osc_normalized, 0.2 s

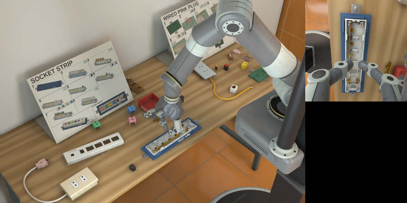R 386 287 77, 6 2 -100, 99 9 6, 10, tips 0 -19 176, 30 110 168, 0 15 178, -30 112 167. Base. Camera -527 1008 1318, 60 -42 -68, -58 -82 0

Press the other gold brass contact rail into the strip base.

[0.198, -0.183, 0.050, -0.005, -0.015, 0.000, 0.87, 0.000, 0.000, 0.000, 0.000, 0.033, -0.029, 0.000, 0.000, 0.000, 0.000, 0.041, -0.035, 0.000, 0.000, 0.000]
